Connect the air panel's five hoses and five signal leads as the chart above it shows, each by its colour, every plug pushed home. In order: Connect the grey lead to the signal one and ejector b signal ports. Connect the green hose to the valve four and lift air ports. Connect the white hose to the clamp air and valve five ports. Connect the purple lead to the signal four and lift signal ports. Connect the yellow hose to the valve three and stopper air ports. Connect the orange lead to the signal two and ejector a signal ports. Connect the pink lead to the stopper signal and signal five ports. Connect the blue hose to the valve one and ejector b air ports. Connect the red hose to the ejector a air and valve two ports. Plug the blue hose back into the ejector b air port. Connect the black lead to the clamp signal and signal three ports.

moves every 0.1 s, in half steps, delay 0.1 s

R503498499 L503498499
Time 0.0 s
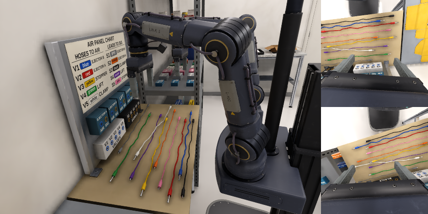C525 R522568507500600500459500409110e600516508 L479560423500600500459500409110e538515374

B501495505
B504483517
B509467532
B513455544
B514452548
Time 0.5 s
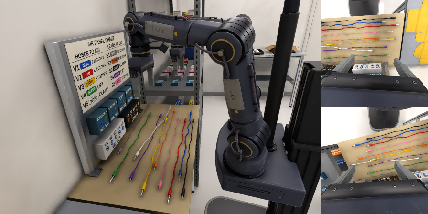C525 R518567511500600500466500406110e597516515 L481560424500600500465500406110e542515378

B513455545
B510465536
B505481520
hold
hold
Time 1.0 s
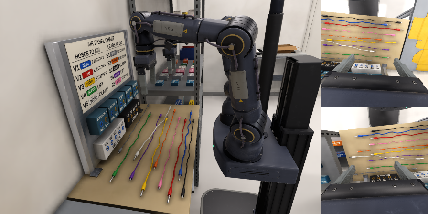C525 R510568520500600500477500403110e587516535 L484560430500600500477500403110e551515391

hold
L501500503
hold
hold
hold
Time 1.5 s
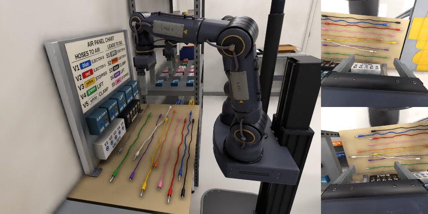C525 R511568519500600500477500403110e587516535 L484560429500600500477500403110e551515391

R503500499 L503500499
R503510499e498510499 L503510499e499510502
R503526499e498528499 L503524499e499528502
R503540499e497542501 L503540499e497542501
R502548501e499544502 L502550501e498544499
R502550501e500542500 L503552499e500542500
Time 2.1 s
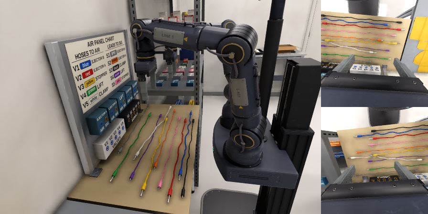C525 R511576519500600500477500403110e587523535 L484569429500600500477500403110e551523391

R503546499e500542500 L503546499e500542500
R503542499e500542500 L503540499e499542502
R503538499e497542501 L501538498e497542501
R501528498e497540501 L503528499e496542502
R501514498e498528499 L503514499e496528502
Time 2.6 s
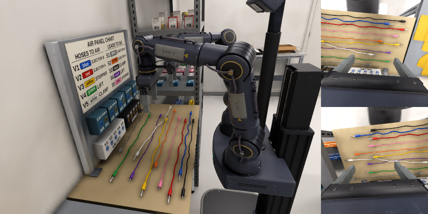C525 R511586519500600500477500403110e587532535 L484579429500600500477500403110e551531391

hold
R503498499
hold
hold
R502498501503500507460 L503496499502500508460
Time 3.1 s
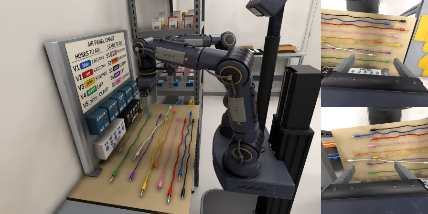C525 R511587519500600500477500403110e587535534 L484580429500600500477500403110e551535391

R502496504503500514460 L506490502504502519460
R502492504505500522460 L510482504508504529460
R500492507506500528460 L508478505509504534500
R500492507505500529460 L508478505510504537460
R502492508505500529460 L510478504510504537460
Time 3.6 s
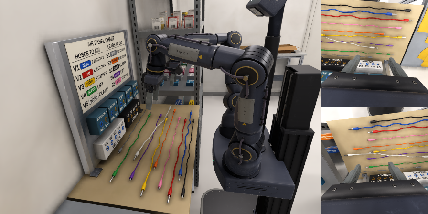C525 R510586521483598504477500403071e595535534 L485576430478597506474500403074e560534385

R502492508508500529460 L510478504511504535460
R500492507508500529500 L510480504511504535500
R500492507508500529500 L510480504510504537500
R503492507506500528500 L511478505511504535500
R501492506506500525500 L510480504509504530500
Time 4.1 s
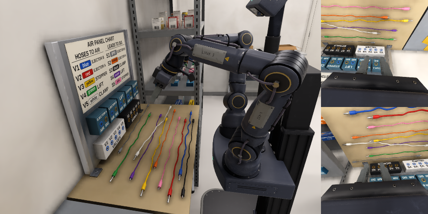C525 R510584523458590510477501403030e610536534 L487571431448584516471500404030e576537374

R501494506503500521500 L508484503509504527500
R501496503504500517500 L506488502506502520500
R501498503502500511500 L504492500505502515500
R501498503501500506500 L502496501
R502498501501500503500
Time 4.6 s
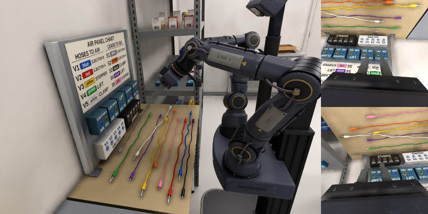C525 R510583524445582513477500403030e619537533 L488568431433571522468500405030e585541368

hold
hold
hold
R486512517500508500500 L488518507500494500500
R469526537499516502500 L471538515500486500500
R451540559500524500500 L453558525499478497500
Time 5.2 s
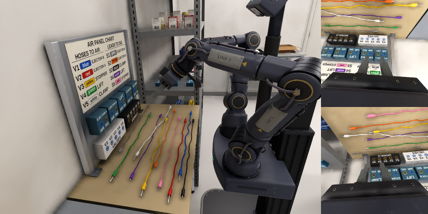C525 R509584525444582514475500403030e618537533 L488569432433571522470500405030e584540368

R443544571500530500500 L443568530500474493500
R439546577500532500500 L438572534498472492500
R440546576502532501500 L441570533499472494500
R440546576502534504500 L444572536499472497500
R440548576502534504505 L447574535501470498510
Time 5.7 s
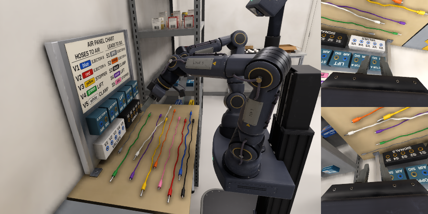C525 R494596543450582528451500413030e601535535 L473587440434575505492500400030e566535381

R440548576504534505500 L449574536500468500500
R440550576506536506500 L450578534500468504500
R440552571507536507500 L451578533500468507500
R442554569509538508500 L455580533499466509500
R444554569509536508500 L460582529497468512500
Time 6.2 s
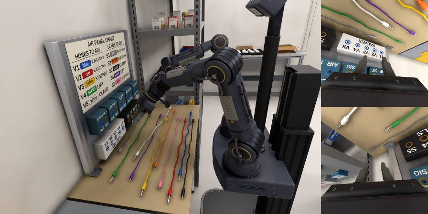C525 R476611565460578548423500436035e571541538 L457610450434573483525500403040e538538406

R449552562511534509500 L465578525496470514500
R461550551510530506500 L470568517495474511500
R470544536508524505500 L474558507497478508500
R483538523507520504500 L478544498498482506500
R492532512505516503500 L483532494498486503500
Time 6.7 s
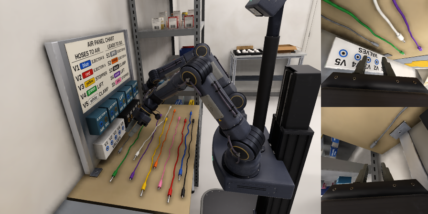C525 R466624579471573562410500457035e554549537 L448627455434567466546500411040e527546423

R500518504 L493516493499492502500
R502504501
L502498497
hold
hold
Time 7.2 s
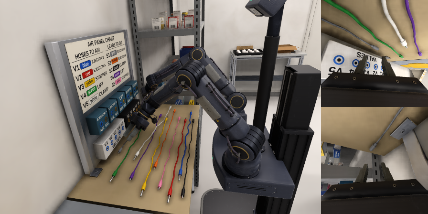C525 R464628581474571566407500464035e550551536 L446632455435565461552500415040e524549427

hold
hold
R502496497
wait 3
R500516504500504500500
R497534508500506500500
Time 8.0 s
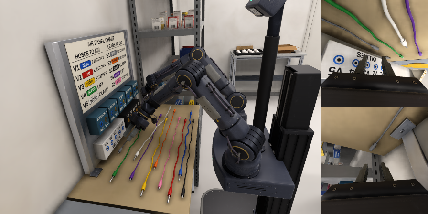C525 R464628580474571566407500464035e550551536 L446632455435566461552500415040e524549427

R497546508501506498500 L501498498
R498546506
R501544503502502501500
R502540501
R501534498
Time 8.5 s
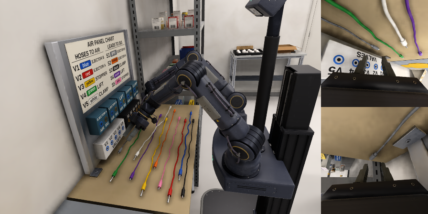C525 R464639583477571567405500468035e543556536 L446632455435566461552500415040e524549427

R503524499
R503512499
Re499506509
hold
hold
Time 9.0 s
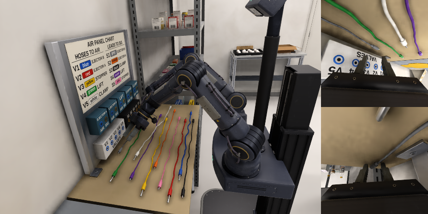C525 R464645583477571567405500468035e541559536 L446632454435566461552500415040e525549427

hold
R501496498500500500465
hold
hold
hold
hold
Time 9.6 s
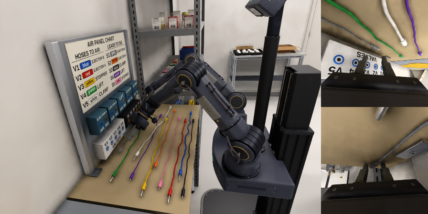C525 R464645582477571567405500468033e541559536 L446632455435566461552500415040e525549427

hold
hold
hold
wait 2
R504474498 L511476509
R509446494 L518456516501500498500
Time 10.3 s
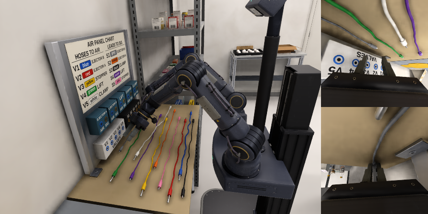C525 R463645582477571567405500468012e541559536 L446632455435566461552500415040e524549427

R530426479500502500500 L517452514503500495500
R555426462500504500500 L508464505505502492500
R565430447502504501500 L500478496505502492500
R564430437502506501500 L498488489505502492500
R556428431501506498500 L497494486504502493500
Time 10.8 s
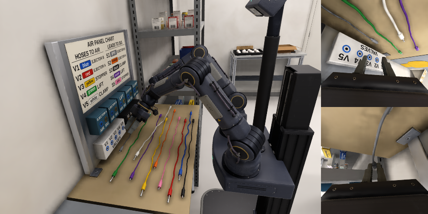C525 R473629575478570568405500469012e554547534 L448623457439570463551500414040e528546423

R547426430501506498500 L497496486503500495488
R546422432 L498502485503500495500
R551422435500504500500 L496510481
R556422438498506499500 L496514483500502500500
R557424437498506499500 L498516489
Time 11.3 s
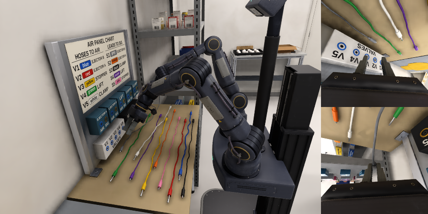C525 R486609558481570569404500473012e569538529 L447623453442574466551500414030e527545419

R551426431 L503514499500502504500
R542432427500504500500 L510512511
R533438429500506500500 L513510520497502505500
R528450442 L510512521
R526464467499504497500 L501520513498500503500
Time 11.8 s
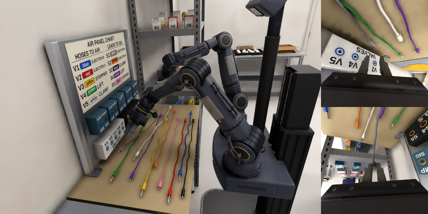C525 R498591540483570569403500477012e580534527 L448627454439572466549500413028e527546421

R526478493 L492524502
R518490502500502500500 L493516500
R509496501 L498504499
hold
hold
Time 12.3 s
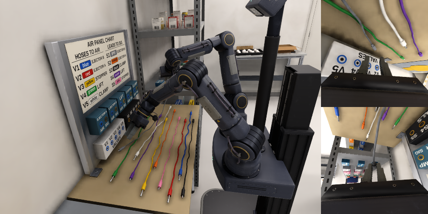C525 R503585536485571569402500479012e583534527 L447631456438571465549500413028e525548425

L495514497503506495500
L484532495506510490500
L478542490506508490500
L474544488505506492500
L477536488503504495500
